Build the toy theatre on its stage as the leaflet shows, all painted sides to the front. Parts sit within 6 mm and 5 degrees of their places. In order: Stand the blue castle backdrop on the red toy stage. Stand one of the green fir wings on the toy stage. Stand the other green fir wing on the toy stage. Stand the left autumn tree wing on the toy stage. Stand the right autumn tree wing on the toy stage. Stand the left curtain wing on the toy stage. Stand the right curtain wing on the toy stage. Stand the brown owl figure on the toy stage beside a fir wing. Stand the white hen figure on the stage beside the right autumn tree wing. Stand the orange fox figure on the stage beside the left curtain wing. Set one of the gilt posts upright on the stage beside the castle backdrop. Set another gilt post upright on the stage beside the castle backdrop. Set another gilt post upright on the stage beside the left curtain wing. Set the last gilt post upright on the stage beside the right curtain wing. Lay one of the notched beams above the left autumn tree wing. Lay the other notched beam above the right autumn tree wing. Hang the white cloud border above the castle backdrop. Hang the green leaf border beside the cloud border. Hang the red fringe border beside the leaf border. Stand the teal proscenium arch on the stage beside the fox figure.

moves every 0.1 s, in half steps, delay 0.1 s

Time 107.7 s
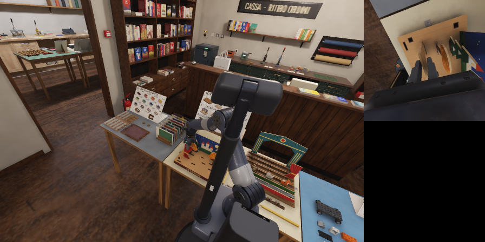C536 R531714458499600500553500585016e564602400

R518460491
R529456487
R549456482
R570460481500500500508
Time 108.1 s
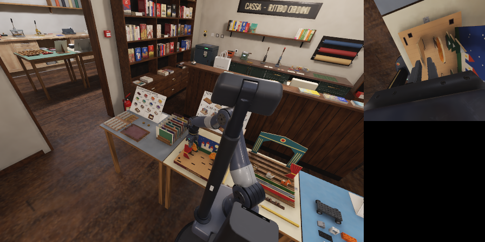C536 R536706456499600500553500585016e567597396

R588468479
R601476479
R605484479
R605488479
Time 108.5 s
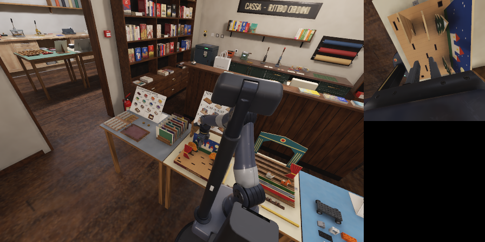C536 R556700452498600501553500585024e577590389

R603492480
R603494480
R606494481
R606494481
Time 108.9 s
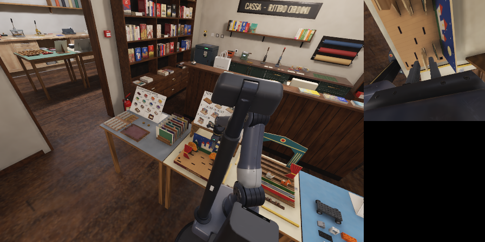C536 R581698448498600501552500585024e590585383

R608496480
R608496481
R608496482
R607498483
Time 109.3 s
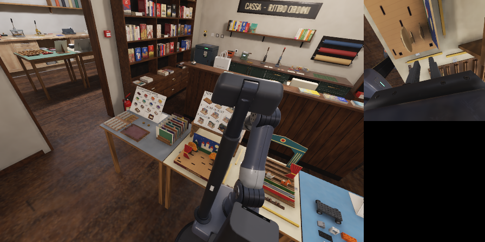C536 R605698444498600501553500585024e599583380

R604498482
R608498480
R606498481
R605498484
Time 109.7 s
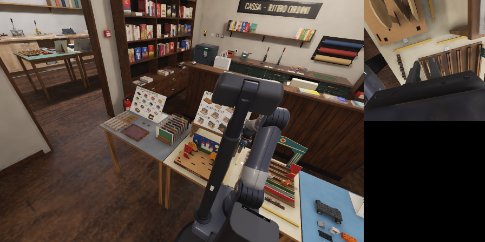C536 R626697441498600501553500585024e605583379

R607498483
R605496484
R603498484
R605498484
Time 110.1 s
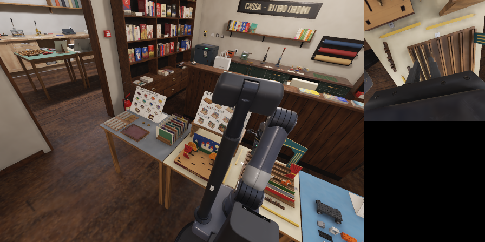C536 R649697438499600501552500585024e615585380

R604498482
R604498482
R604498482
R604498482
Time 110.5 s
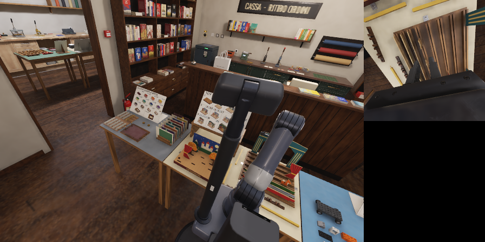C536 R672697434499600501552500585024e626590381

R604498482
R605500484
R603502484
R606502481
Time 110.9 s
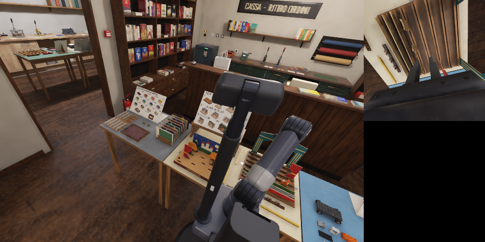C536 R695697431499600501552500585024e638596381

R604504482
R600510483
R598520484
R588528485
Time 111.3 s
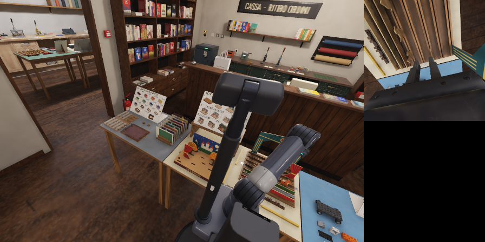C536 R718698427499600501552500585024e652608382

R558536490
R530536494
R508520497
hold
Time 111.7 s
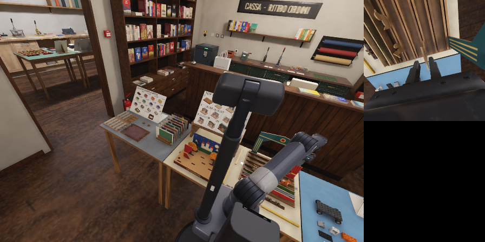C536 R730706426499600501552500585024e661620383

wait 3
R499498498
R497498499
R496498499
hold
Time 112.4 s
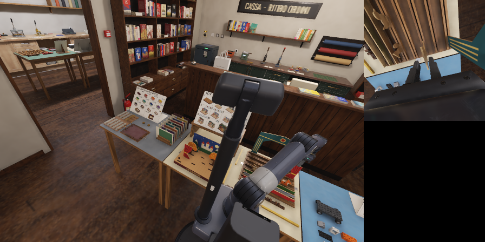C536 R730706426499600501552499585024e661620383

hold
R497518499
R497536499
R497540499
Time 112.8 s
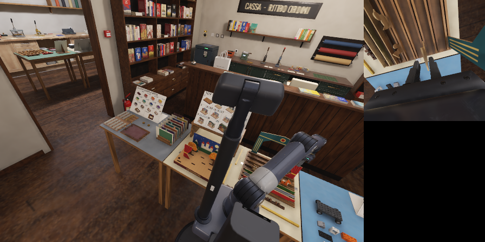C536 R729709426499600501552499585024e662621384

R499530498
R497524499
R497516499
R497508499
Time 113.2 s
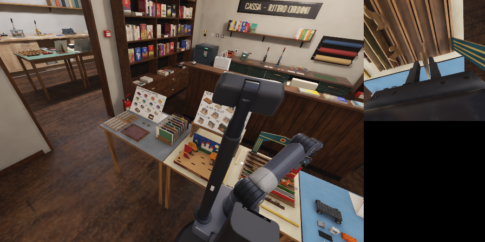C536 R729715426499600501552500585024e663624384

hold
hold
R499498498500500500476
hold
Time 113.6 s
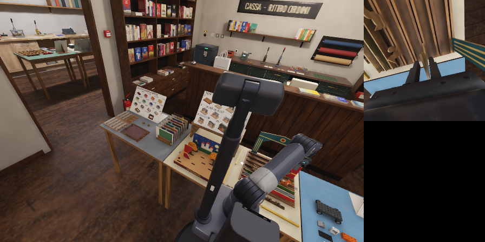C536 R729716426500600501552499585024e663624384

hold
hold
hold
hold
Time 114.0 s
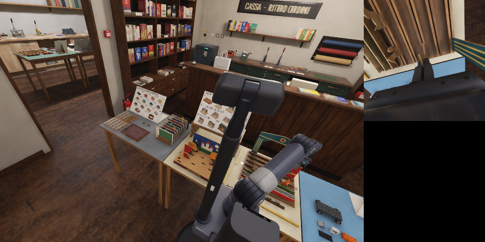C536 R729716426499600501552500585003e663624384

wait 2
R497484499
R497468499
R493448498
R482438498
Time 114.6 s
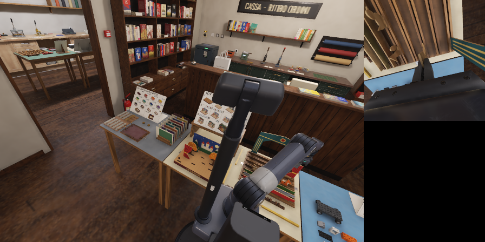C536 R729712426500600501552499585003e663623384

R453434498
R423438500
R403444501
R397456498
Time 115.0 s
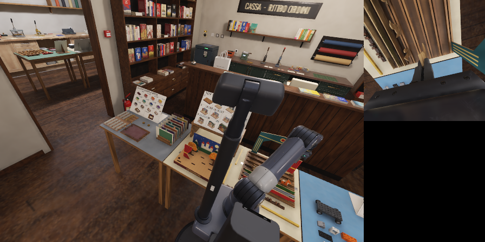C536 R717699426500600501552499585003e654610382

R393464498
R390468497
R390474497
R390478497
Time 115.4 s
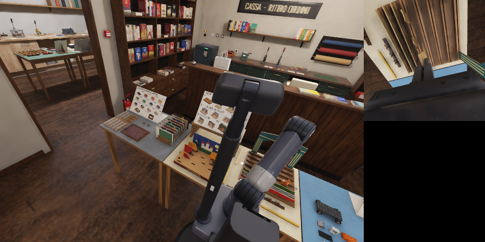C536 R693691425500600501552499585003e638594378

R391484499
R391490499
R391498499
R389502499
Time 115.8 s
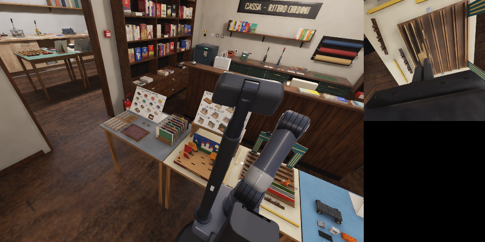C536 R669688425500600501553499585003e623585373

R388504502
R388506502
R391510503
R391510503
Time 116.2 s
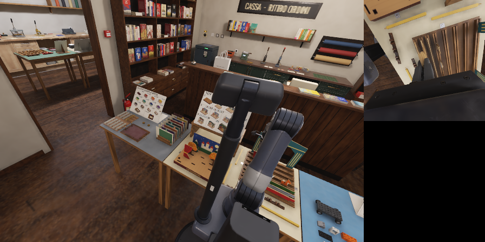C536 R644690426500600501553499585003e611580368

R391510503
R389512506
R392512507
R391514505
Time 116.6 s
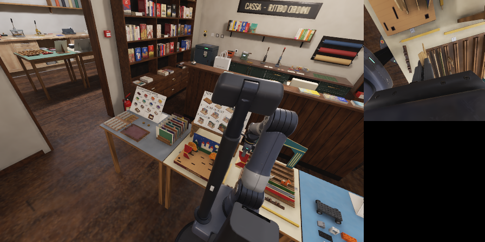C536 R620693426500600501553500585003e602578366

R389516506
R393516509
R394522512
R397528514
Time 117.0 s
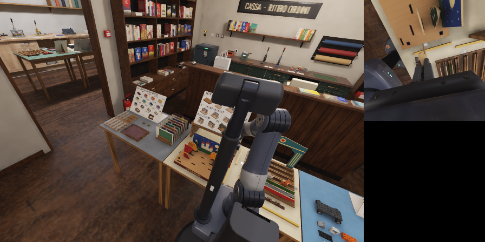C536 R596696428500600501553500585003e595578367

R409536513
R426544512
R456542507
R482532504
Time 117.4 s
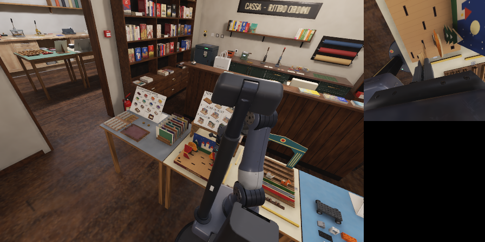C536 R577705430500600500553500585003e589581375

R496516501
hold
hold
hold
hold
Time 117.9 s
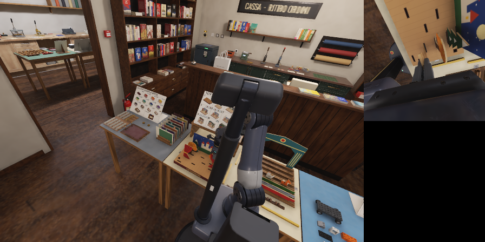C536 R576708430499600500553500585003e587583379

R504498501
hold
R504500499
hold
hold
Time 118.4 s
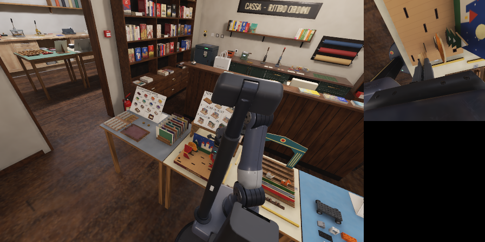C536 R577708431499600500553500585003e587583379

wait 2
R501502497
R502504499
R502508499
R502510499
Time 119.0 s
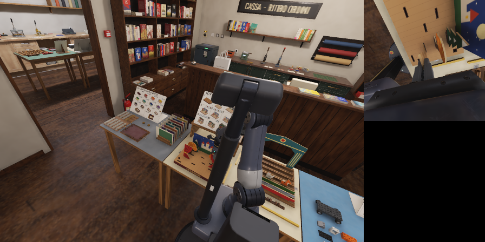C536 R577709431499600500553500585003e587583380

R501510497
R501510497
R501510497
R501510497
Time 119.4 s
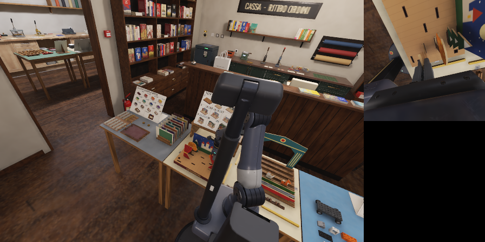C536 R577712431499600501553500585003e587584382

R502510499
R502510499
R502510499
R501510497
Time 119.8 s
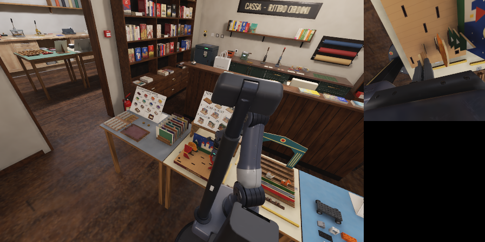C536 R577714431499600500553500585003e586585384

R501510497
R501508497
hold
R502498499
hold
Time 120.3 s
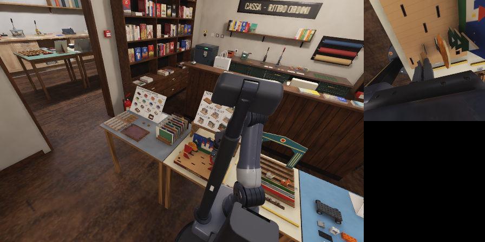C536 R577716431499600501553500585003e586586385

hold
R501500497
hold
hold
R502500499500500500513
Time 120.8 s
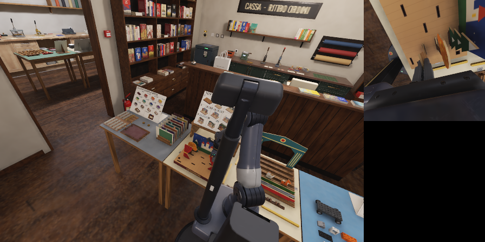C536 R577716431499600501553500585003e586586385

hold
hold
R501498497
R501492497
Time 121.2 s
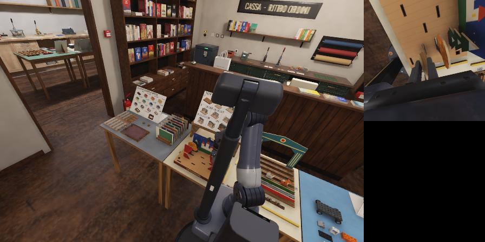C536 R577716431499600501553500585016e586586385

R503480497
R507468495
R513458493
R526452491
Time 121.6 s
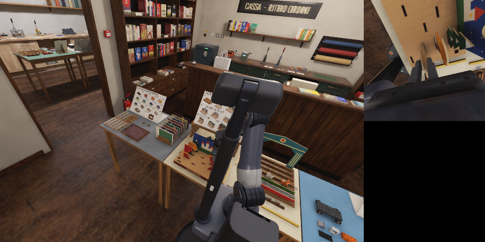C536 R577712430499600501553500585016e587584382

R545452490
R566460493
R584474497
R598490501499500498508
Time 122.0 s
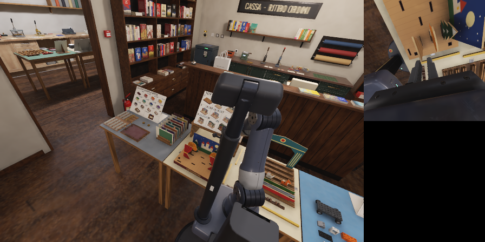C536 R586702429499600501553500585016e592580373

R601502504
R602508506
R602512506
R600518507
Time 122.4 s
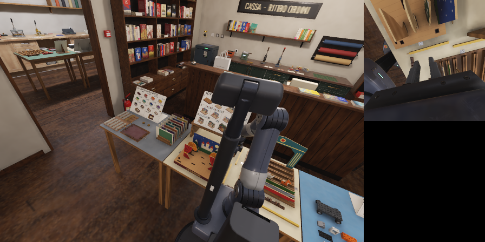C536 R608702430499600501553500585024e599580373

R603520508
R600522507
R600522507
R600524507
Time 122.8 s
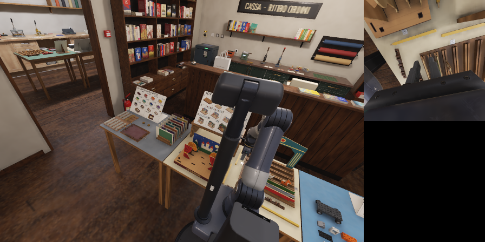C536 R630706432499600501553500585024e609584379

R598530507
R594536507
R589542506
R576546505
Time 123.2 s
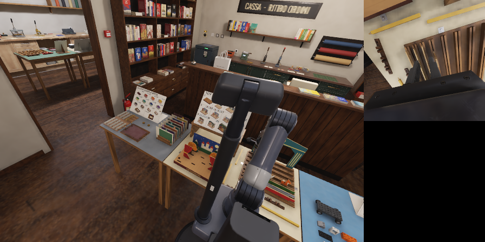C536 R652712433499600500553500585024e622591385

R547546502
R522536501
R506516500
hold
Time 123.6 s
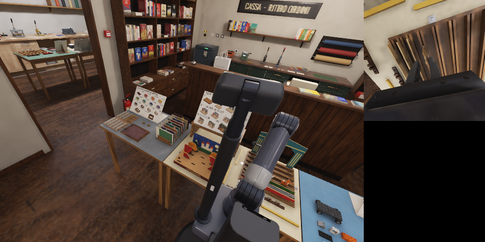C536 R663722434499600500553500585024e631598391

hold
hold
hold
R497500499
hold
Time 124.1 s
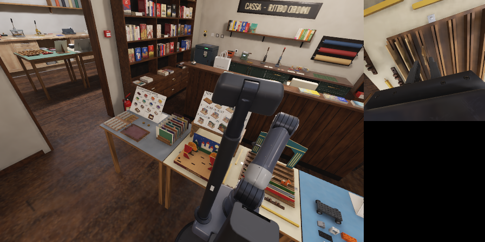C536 R664722434500600501553500585024e631598391

hold
hold
R499520498
R499542498
R500548500
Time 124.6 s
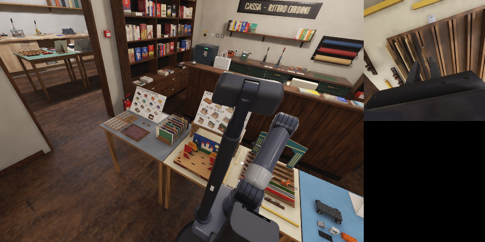C536 R663724434500600501553500585024e632599392

R500540500
R499532498
R499522498
R499510498
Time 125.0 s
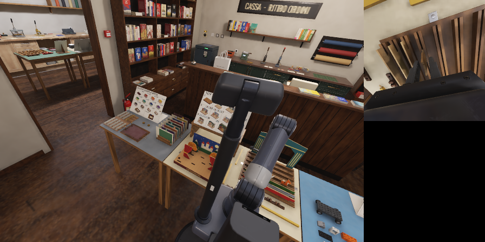C536 R663733435500600500553500585024e635605396

R499502498
hold
R499500498500500500476
R499498498
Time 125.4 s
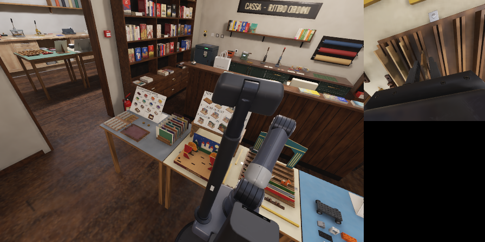C536 R663735435500600501553500585023e635606397

R499498498
hold
hold
hold
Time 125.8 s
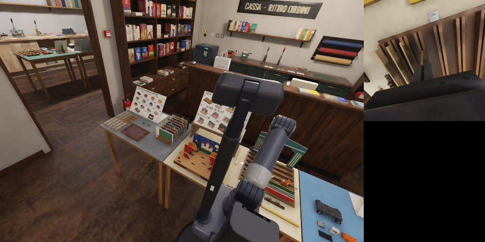C536 R663735435500600501553500585004e635605397

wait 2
R499486498
R499468498
R495450498
R485438499
R459434504
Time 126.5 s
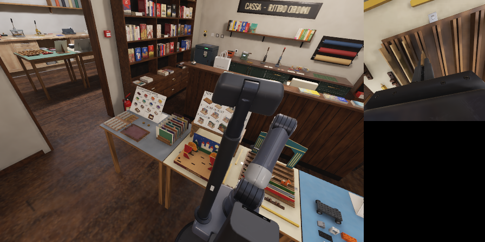C536 R663729434500600501553500585004e633602394

R428438507
R407448508
R401460508
R397468509
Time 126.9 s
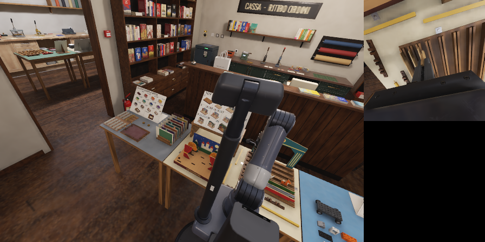C536 R649716436500600501553499585004e621592388

R393470509
R393472509
R393474511
R394476513
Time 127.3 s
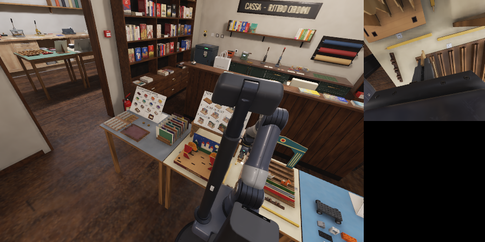C536 R626709438500600500553499585004e608587385

R395476514
R394478519
R397482526
R400488536
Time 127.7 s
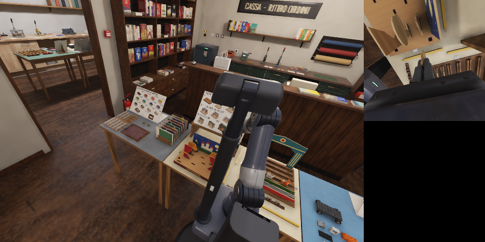C536 R602704441500600500553500585004e597584383

R404494545
R406510553
R413528554
R426554548
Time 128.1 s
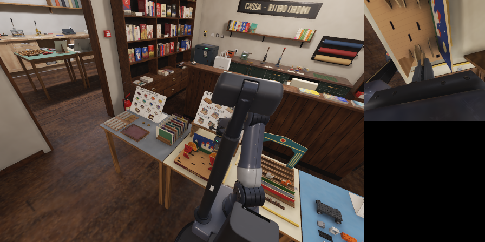C536 R580703451500600500553500585004e588587389

R440572539
R456578526
R471576515
R489558506
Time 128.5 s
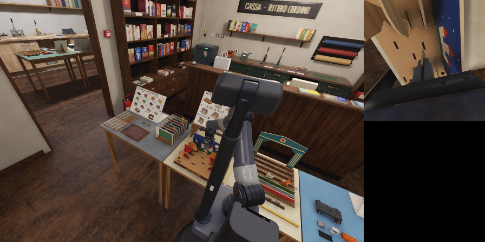C536 R566717459500600500553500585004e580598402

R496536501
R499516498
hold
hold
